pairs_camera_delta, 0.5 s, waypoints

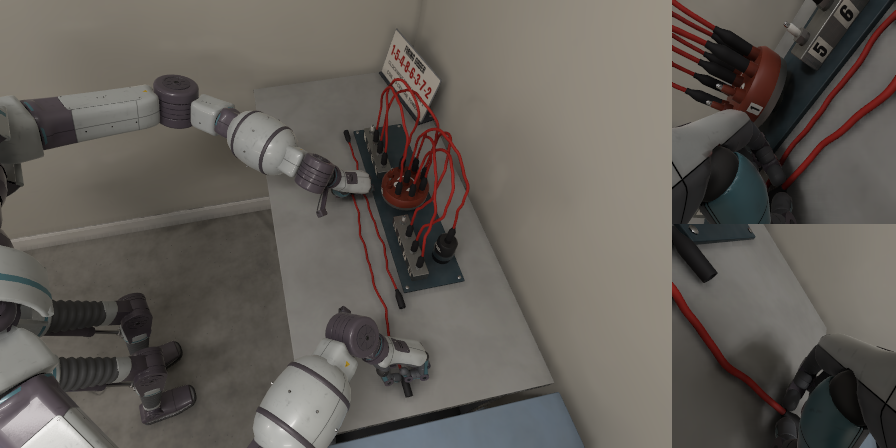R 162 371 985, 9 82 56, 98 -18 10, 1, tips 24 42 134, 27 73 135, 9 54 93. L 47 -96 1276, -7 15 99, -98 18 -10, 0, tips 24 -44 133, 27 -74 135, 9 -54 93. Base. Camera 1835, 0 -53 -85

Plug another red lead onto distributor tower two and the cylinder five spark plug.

R: position x=-1 y=+2 z=+3 rotation rx=-0.2 ry=-0.3 rz=+0.1 grip=-1 thumb thumb_x=+3 thumb_y=+23 thumb_z=-14 index index_x=+4 index_y=-22 index_z=-13 middle middle_x=+0 middle_y=-1 middle_z=-4 | L: position x=-1 y=+3 z=+4 rotation rx=+0.1 ry=-0.4 rz=+0.4 grip=+1 thumb thumb_x=+3 thumb_y=-23 thumb_z=-13 index index_x=+4 index_y=+23 index_z=-13 middle middle_x=+0 middle_y=+1 middle_z=-4 | base forward=+0 left=+0 turn_left=+0.0
